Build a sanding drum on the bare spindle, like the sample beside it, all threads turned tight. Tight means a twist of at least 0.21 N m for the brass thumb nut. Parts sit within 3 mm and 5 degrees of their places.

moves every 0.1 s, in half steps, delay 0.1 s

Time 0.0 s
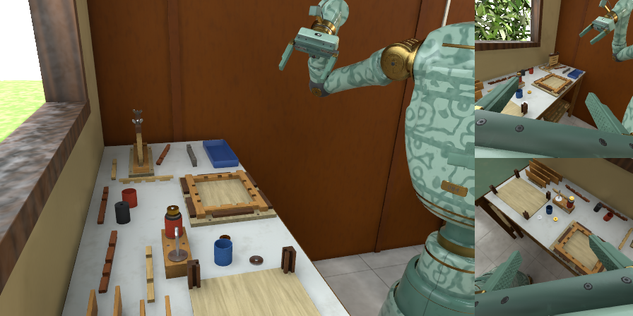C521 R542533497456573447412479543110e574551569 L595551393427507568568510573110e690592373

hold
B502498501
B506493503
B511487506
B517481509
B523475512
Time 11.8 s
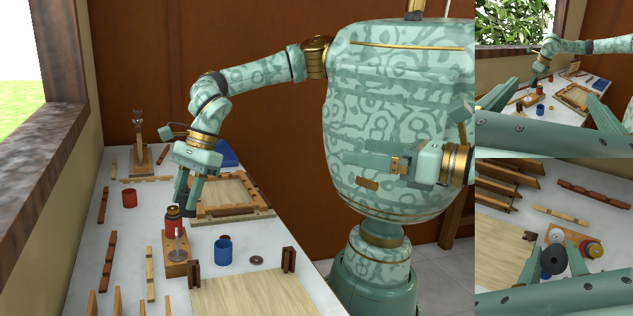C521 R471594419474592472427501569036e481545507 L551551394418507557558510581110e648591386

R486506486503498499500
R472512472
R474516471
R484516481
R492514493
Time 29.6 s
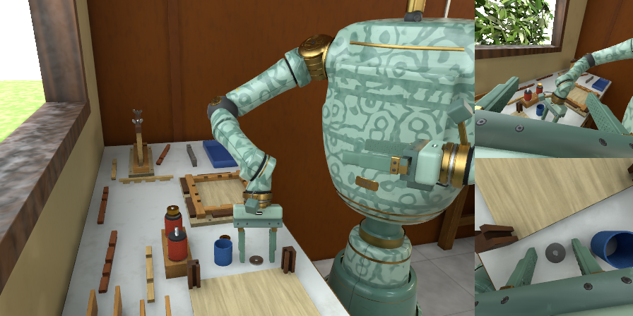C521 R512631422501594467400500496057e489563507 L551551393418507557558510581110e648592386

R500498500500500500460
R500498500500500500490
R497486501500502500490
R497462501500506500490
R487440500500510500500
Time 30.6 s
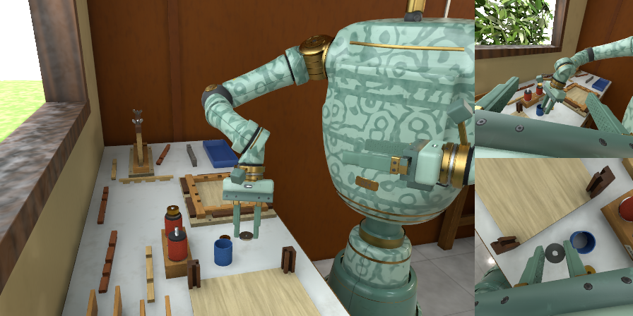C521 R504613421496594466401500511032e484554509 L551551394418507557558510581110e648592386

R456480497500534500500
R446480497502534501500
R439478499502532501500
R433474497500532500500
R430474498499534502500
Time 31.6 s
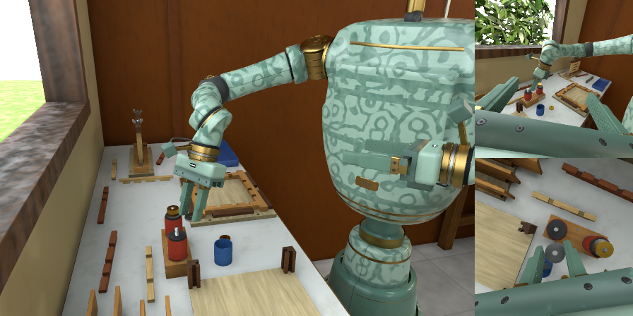C521 R472601420479594474425501566032e482548506 L551551394418507557558510581110e648592386

R497498501
R502500501500500500500
hold
hold
hold
R488500487
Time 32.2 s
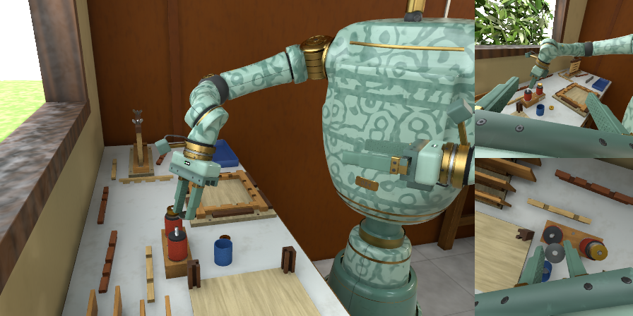C521 R470600420477594476427500569032e482547506 L551551394418507557558510581110e648592386

R476504474501500498500
R478508473
R485512482
R495510492
R498508499
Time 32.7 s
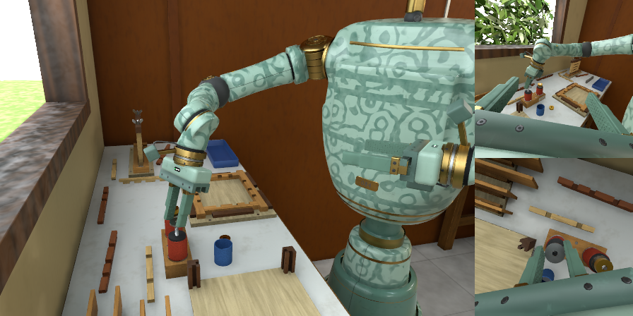C521 R466602415478595476427500569032e483548500 L551551393418507557558510581110e648592386

R500508500
R502508501
R502506501
R502506501
hold
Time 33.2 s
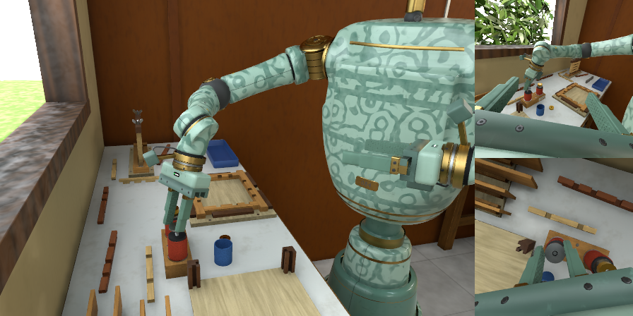C521 R466604414478595476427500569032e483549500 L551551393418507557558510581110e648592386

hold
hold
R499508502
R499518502
R500520500
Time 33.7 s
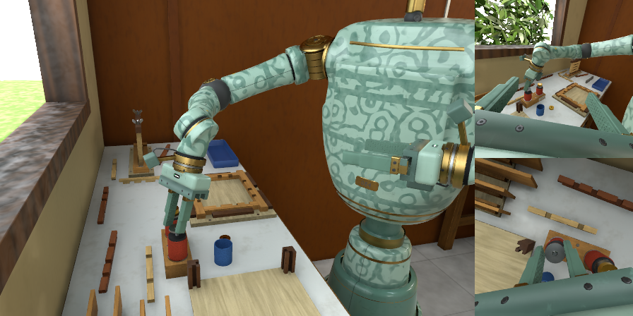C521 R466606414478595476427500569032e483550500 L551551393418507557558510581110e648592386

R500514500
R502506501
hold
hold
hold
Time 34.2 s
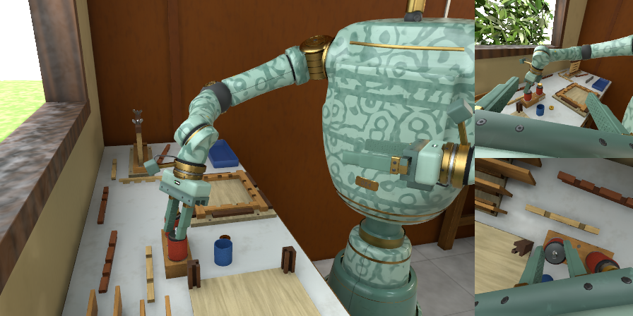C521 R466609414478594476427500569032e484551500 L551551394418507557558510581110e648592386

R500500500500500500516
hold
hold
hold
R509496510
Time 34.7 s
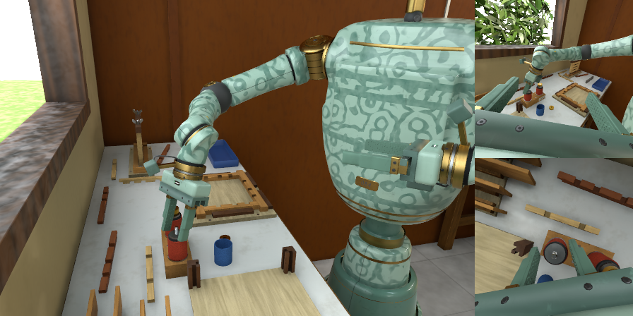C521 R466609414478594476427500569048e484551499 L551551393418507557558510581110e648592386

R523488524
R529488530503494499500
R526496527507482498500
R522504521509472499500
R517508517509466499500
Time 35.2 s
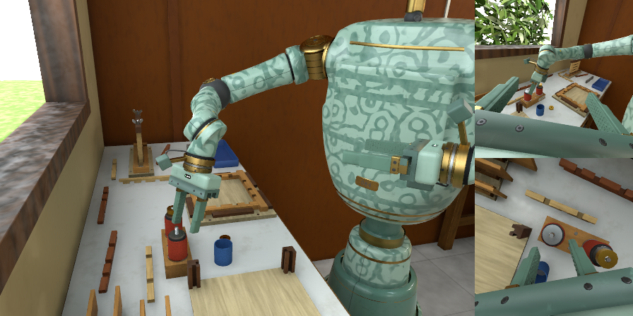C521 R472608420480595477421499562048e483550505 L551551394418507557558510581110e648592386

R517508517510466497500
R517506517510466497500
R521508518511466498500
R524510522511466498500
R526514527510466497500
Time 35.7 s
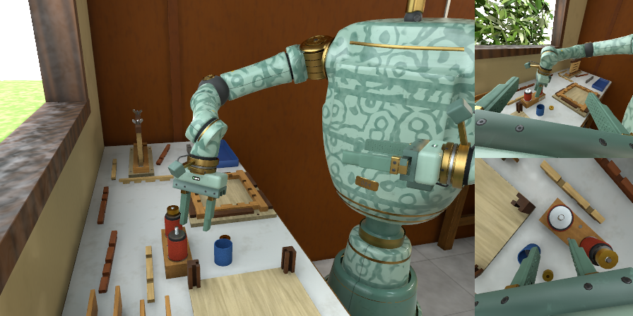C521 R477610425489598481406495533048e482548507 L551551394418507557558510581110e648592386

R528516529510466497500
R528516529511466498500
R527512525510466497500
R521510523510466497500
R518508521511466498500
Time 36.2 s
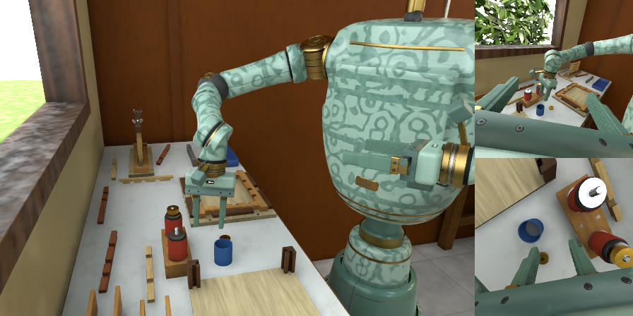C521 R484614432496599488400496500048e482547510 L551551393418507557558510581110e648592386

R516508519511466498500
R515508516510466497500
R518512520509468499500
R523516525509472499500
R526524527507478498500
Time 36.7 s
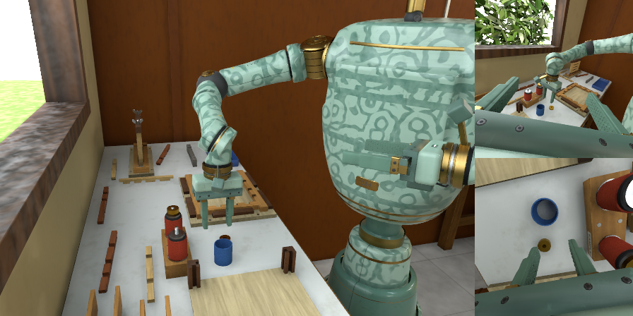C521 R489617438499600497405498468048e481545509 L551551393418507557558510581110e648592386

R526532527503486499500
R518528520503492499500
R509514510
hold
hold
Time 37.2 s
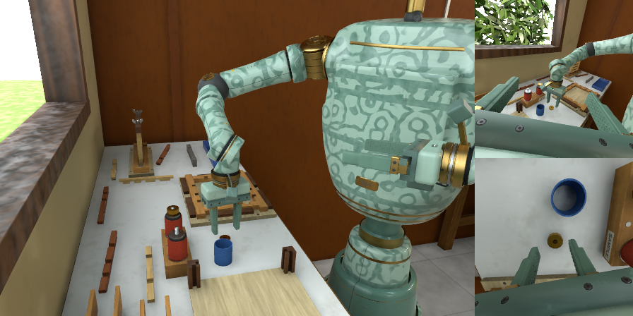C521 R493623442500600500409500459048e482547511 L551551394418507557558510581110e648592386

hold
R498504499499516502500
R499512497499530502500
R499520497500532500500
R498524499500528500500
R498526499499516502500
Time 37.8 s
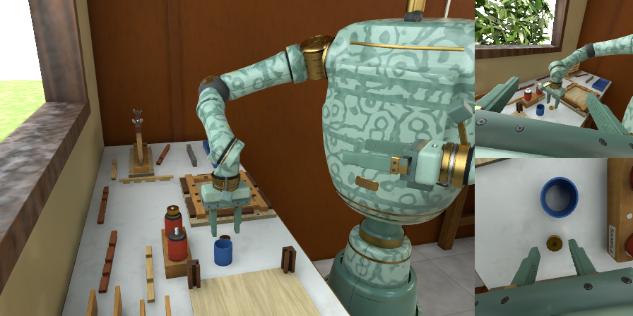C521 R493626442500600500403500475048e483550510 L551551394418507557558510581110e648592386

R501526498
R501516498
hold
hold
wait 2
R502498501500502500460
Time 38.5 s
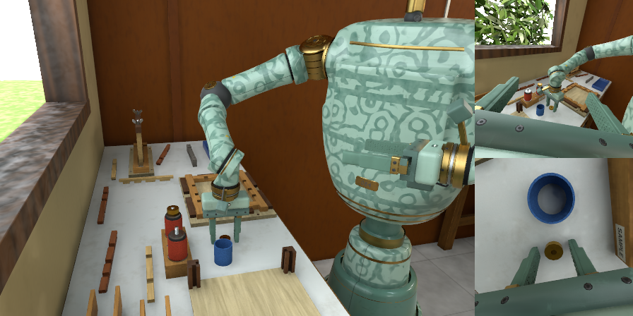C521 R493631442499600500402499482048e484553510 L551551394418507557558510581110e648592386

R502498501500502500460
R500500500500500500460
hold
R498496499
R492474493
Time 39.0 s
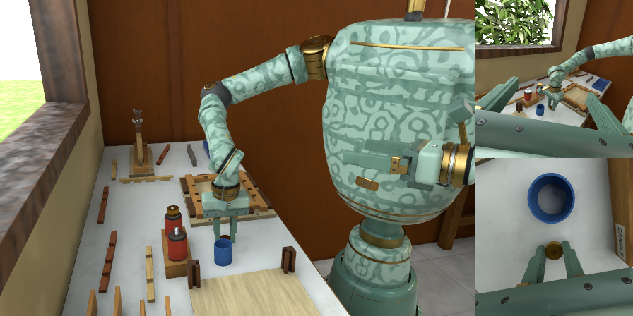C521 R493631442499600500402499483027e484553510 L551551394418507557558510581110e648592386

R486450486500498500500
R482446480500492500500
R479454477500482500500
R483470483501472498500
R489482490500466500500
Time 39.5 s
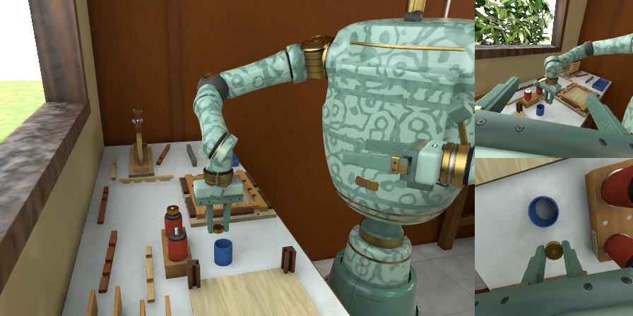C521 R488620437499600500404499473027e482547507 L551551393418507557558510581110e648592386

R492486493498464499500
R494486493500464500500
R490486492500464500500
R491486490500464500500
R488482487500464500500
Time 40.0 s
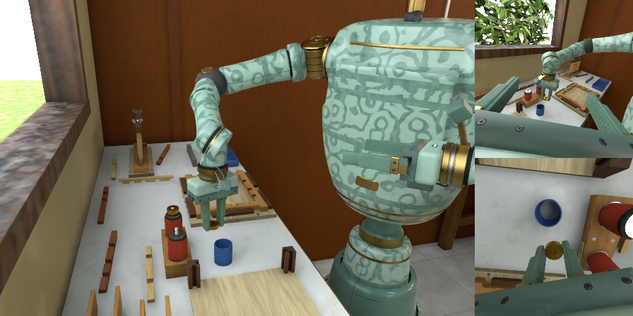C521 R485616435500600499418500442027e481543505 L551551393418507557558510581110e648592386

R486478486500462500500
R483474483498462499500
R483474483498464499500
R481474482500464500500
R482472480500462500500
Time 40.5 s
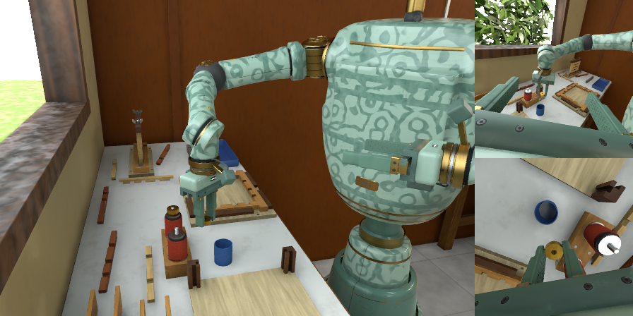C521 R481610430500600499444499417027e480538502 L551551394418507557558510581110e648592386

R483472483500464500500
R483472483499464502500
R481472482499462502500
R481474482500464500500
R483474483500464500500
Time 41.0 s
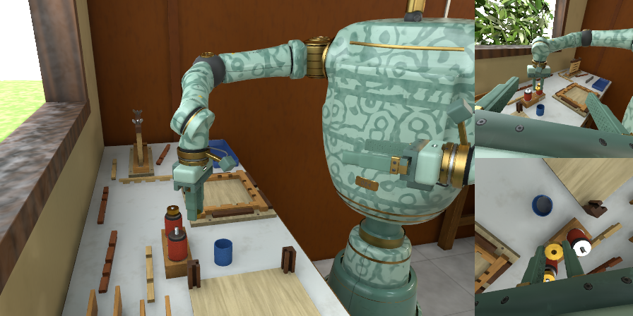C521 R476603425500600499476499403027e480532497 L551551394418507557558510581110e648592386

R484472481500462500500
R481472482500462500500
R481472482500464500500
R483474483500464500500
R483474483500464500500
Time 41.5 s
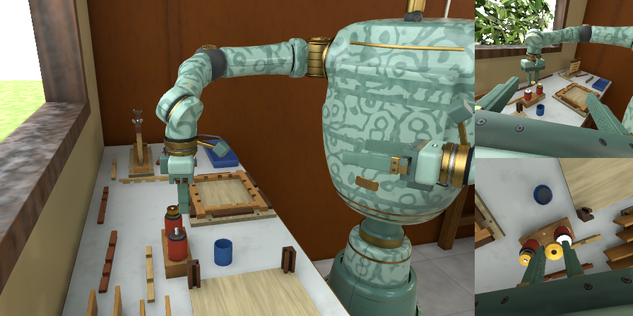C521 R471595420501600499511499401027e480527491 L551551393418507557558510581110e648592386

R483474483499462502500
R483474483497466501500
R489482490498480499500
R497492497500492500500
hold
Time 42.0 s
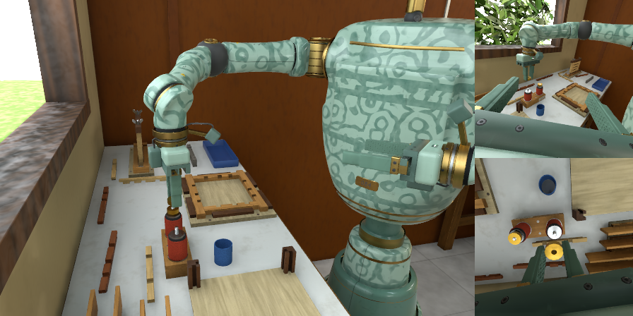C521 R467590416501600499538498407027e482523487 L551551393418507557558510581110e648592386

hold
R502520501
R502540501
R504544500
R504540500
